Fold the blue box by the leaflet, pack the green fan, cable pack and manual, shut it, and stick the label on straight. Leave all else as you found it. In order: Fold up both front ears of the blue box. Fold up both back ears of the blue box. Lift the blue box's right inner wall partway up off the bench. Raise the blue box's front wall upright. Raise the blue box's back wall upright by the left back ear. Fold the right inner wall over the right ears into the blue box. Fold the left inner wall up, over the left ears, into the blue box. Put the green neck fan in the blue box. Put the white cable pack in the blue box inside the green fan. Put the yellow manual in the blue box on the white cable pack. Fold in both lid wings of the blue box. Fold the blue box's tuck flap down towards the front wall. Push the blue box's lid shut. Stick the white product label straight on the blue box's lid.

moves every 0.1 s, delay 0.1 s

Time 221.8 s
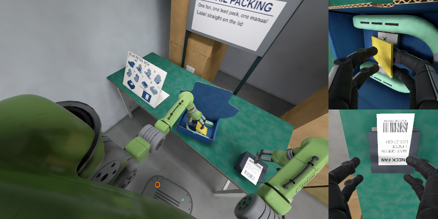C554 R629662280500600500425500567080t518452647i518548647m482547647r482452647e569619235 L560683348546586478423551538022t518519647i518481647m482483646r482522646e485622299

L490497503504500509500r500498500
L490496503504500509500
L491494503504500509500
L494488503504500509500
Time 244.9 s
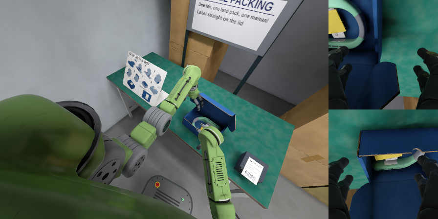C554 R566666323533584543430492571121t518432647i518568647m482568647r482432647e549631221 L547659379520598505433510574120t519567646i518432647m482432647r482568647e492607312

R510495492501494496500t500505500i500490500m500489500r500511500 L493499500505508495500t500495500i500511500m500511500r500489500
R510495492501494496500t500504500i500490500m500489500r500511500 L494499501505507495500t500496500i500512500m500511500r500489500
R510496492502493496500t500505500i500489500m500488500r500512500 L495499500505507495500t500495500i500512500m500511500r500489500
R511496492502493495500t500507500i500490500m500488500r500512500 L496498500505507495500t500493500i500512500m500511500r500489500
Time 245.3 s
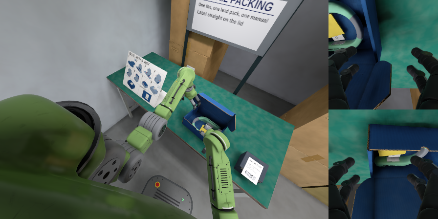C554 R570664321533582547423495564097t518442647i518556647m482554647r482446647e549631216 L545659380528596509442509581095t519557647i518446647m482445647r482555647e487612309

R511495492501494495500t500508500i500490500m500488500r500512500 L497498500505508495500t500492500i500512500m500511500r500489500
R510494492501494496500t500509500i500489500m500488500r500512500 L498498500505508495500t500492500i500512500m500512500r500488500
R510495492501493496500t500509500i500489500m500488500r500512500 L499499500505507495500t500492500i500512500m500512500r500488500
R510496492502493496500t500509500i500488500m500488500r500512500 L499500501505507495500t500491500i500512500m500512500r500488500
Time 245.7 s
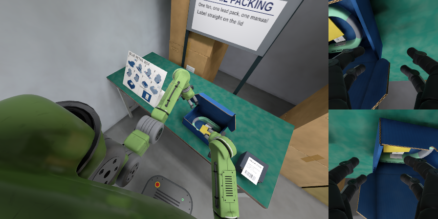C554 R575662318534579552417499555075t518452647i518542647m482539647r482461647e548631210 L544658381537592513454507588071t519548647i518461647m482460647r482540647e484615307

R510496492502494496500t500509500i500488500m500495500r500505500 L499499501505507494500t500491500i500505500m500505500r500495500
R510496492501494496500t500511500i500494500m500495500r500505500 L500499500505508494500t500489500i500505500m500506500r500495500
R511495494501494496500t500512500i500495500 L500499500505508495500t500488500r500496500
R511496495501493495500t500503499i500493498m500493498r500507498 L500498501505507495500t500496499i500507498m500507498r500493498
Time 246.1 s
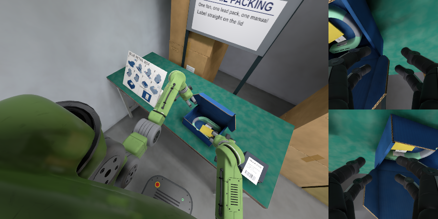C554 R579660315533576556412502548053t518462647i518531647m482530647r482470647e546631205 L544658381544588514462504592052t519539647i518471647m482469647r482531647e481618305

R511497497501493495500t500514496i500476492m500477492r500523492 L501499500505507495500t500486496i500523493m500524493r500475493
R511498498501494496500t500503500i500499500m500500501r500501500 L501499500505507495500t500497500i500499500m500501500r500499500
R511498500502494496500t500512498i500488497m500489497r500511497 L501499500505508495500t500488498i500511497m500512497r500488497
R511499502502494496500t500497502i500512504m500512504r500488504 L501499501505508495500t500503502i500488503m500488503r500512503
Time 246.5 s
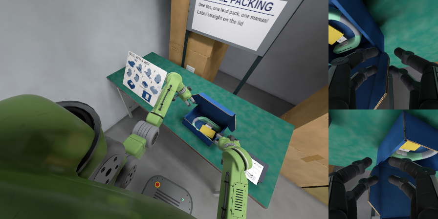C554 R585659314532573561408508538023t518476645i518515643m482515643r482485643e544631204 L545658382553584515474499596023t519524645i518485643m482485643r482515643e479621304

R511499503501493496500i500508502 L501499501505507495500
R512499503501493496500 L501499500505507494500
R512499504502494496500 L501499500505507494500
R512499504502494496500i500502500 L501499501505508495500
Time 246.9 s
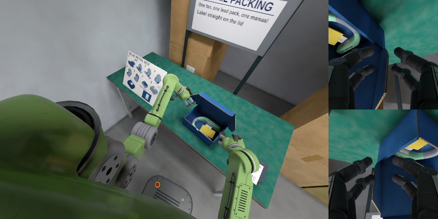C554 R589659315529570565405513529036t518473646i518525647m482525647r482475646e542632205 L546657382561578515484494599036t519526647i518475646m482475646r482525646e477622303

R512498506501494496500 L502498501505508495500
R511498509501494496500 L502498500505507495500
R509497512501495497500 L501499500504507495500
R507496514501497498500 L501499501505507495500
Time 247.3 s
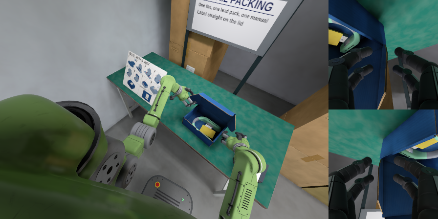C554 R594658318527567569404517521038t518473647i518527647m482527647r482473647e543633208 L547657383568573513494488599038t519527647i518473646m482473646r482527646e476624304

R505496515 L501499501505508495500
R502496515 L501499500505508495500
R501496512 L501498501505507494500
R501497508 L501499500505507495500
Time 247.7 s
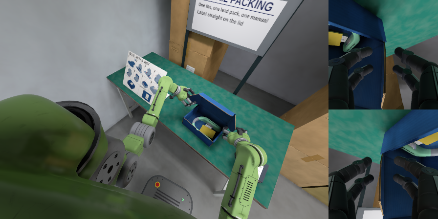C554 R597657325527566570404519519038t518473647i518527647m482527647r482473647e546634214 L548656383574567510504481598038t519527647i518473646m482473646r482527646e475624305

R500497504 L501499500503504497500
hold
R500499499
hold
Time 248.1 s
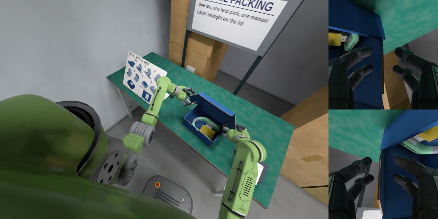C554 R597656327527566570404519519038t518473647i518527647m482527647r482473647e547634216 L548656384577563508509476597038t519527647i518473646m482473646r482527646e475625306

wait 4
L499499499
hold
hold
hold
R500499500500499500500t500505500i500495500m500495500r500505500 L501499499t500495500i500504500m500505500r500495500
R500499501500498499500 L502499499
R501499502499498499500t500505500i500495500m500494500r500505500 L502499499t500495500i500504500
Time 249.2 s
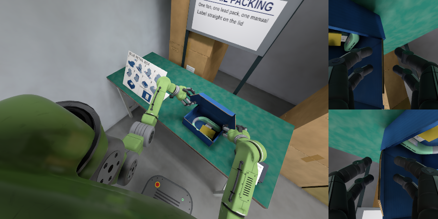C554 R597656327526566570404519518037t518474647i518526647m482526647r482474647e547634217 L548656384577563508509476597037t519526647i518474646m482474646r482526646e475625306

R501499502499498500500t500505500i500495500m500494500r500505500 L502499498t500495500i500504500m500505500r500495500
R500498502t500505500i500495500m500494500r500505500 L503499498t500495500i500504500m500505500r500496500
R500498502500498500500t500505500i500495500m500494500r500505500 Lt500495500i500504500r500495500
R500498502t500505500i500495500m500494500r500505500 L502498499t500495500i500504500m500505500r500495500
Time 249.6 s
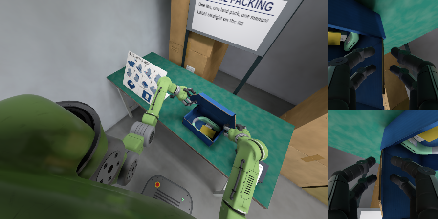C554 R597656328525567570403520516024t518481647i518520647m482519647r482480647e548634218 L549656384577563508509476597025t519519647i518479646m482480646r482520646e475625306

R501498501500498499500t500505500i500495500m500494500r500505500 L502498499t500495500i500504500m500505500r500495500
Rt500505500i500495500m500494500r500505500 Lt500495500i500504500r500495500
R500499500t500505500i500495500m500494500r500505500 Lt500495500i500504500m500505500r500495500
Rt500505500i500495500m500494500r500505500 Lt500495500i500504500m500505500r500495500
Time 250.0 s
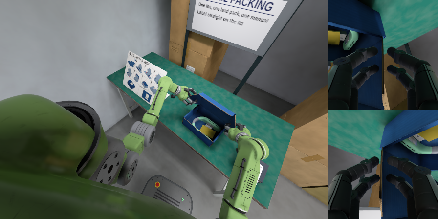C554 R598655329524567570403521513013t518486647i518515647m482513647r482485647e548634219 L550656384577563508509476597015t519514647i518483646m482484646r482515646e475624306

Rt500505500i500495500m500494500r500505500 Lt500495500i500504500m500505500r500495500
Rt500505500i500494500m500495500r500505500 Lt500495500i500504500m500505500r500495500
Rt500505500i500494500r500506500 Lt500495500i500504500m500505500r500495500
Rt500506497i500491496m500489495r500510496 Li500504500m500505500r500495500
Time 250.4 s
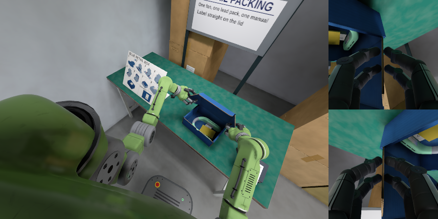C554 R598655330524567570403521513001t518492647i518509647m482507648r482490647e548634219 L550656384577563508509476597004t519507647i518487646m482490647r482509647e475624306

Rt500518489i500473483m500471482r500528483 Lt500499500i500504500m500500499r500498500
Rt500529480i500459468m500458466r500541468 Lt500493496i500510496m500511495r500490495
Rt500532477i500457464m500455461r500544463 Lt500480488i500527484m500529482r500472482
Rt500531478m500456462r500543464 L500499498499499500500t500469478i500541469m500542468r500459467
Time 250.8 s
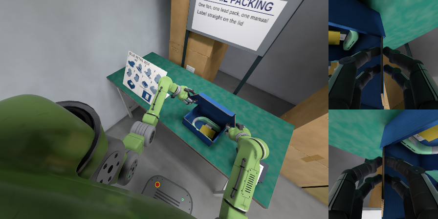C554 R598655330524567570403521513000t518494646i518507646m482505647r482492647e548634219 L550656384577563508509476597000t519506647i518489647m482491647r482507647e475624306

R499497500499505503500i500458465m500456463r500543465 L501498497496494501500t500468476i500543466m500544464r500457464
R498495503497512507500t500530479 L503496496493487502500t500469477i500542467r500458466
R496494505497517509500 L505495494491482503500
R495495506498519509500 L505495492492478502500
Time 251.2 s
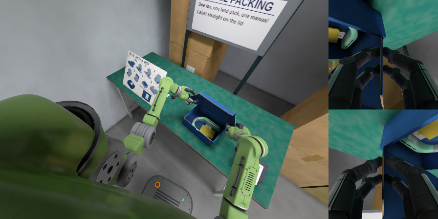C554 R597655330526569567403516520000t519495645i518506646m482505646r482493646e549633221 L551656383576564511501482598000t519503645i518491645m482493646r482505645e476625304

R494495506499521508500 L505496491493476501500t499470478
R494496506500522507500 L505497490494476500500
R493497506501522506500 L506497490494476499500
R492498506502522504500 L506498489495476498500
